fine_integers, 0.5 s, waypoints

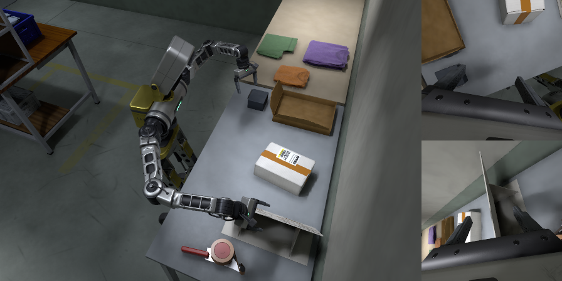R 617 -438 297, 68 30 -67, -10 -86 -50, 91. L 405 315 308, 26 -22 -94, -64 -77 0, 110. Base. Camera 596 -966 1411, -20 60 -77, 96 27 -4
61710,-43761,29725,-24895,3927,-9464,9081,40465,31520,30757,28015,-10160,4992,10999,0,0,0

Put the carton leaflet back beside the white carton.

63878,-42557,27904,-24895,3814,-9424,5081,40478,31514,30767,28015,-10161,4993,10999,-1,1,0
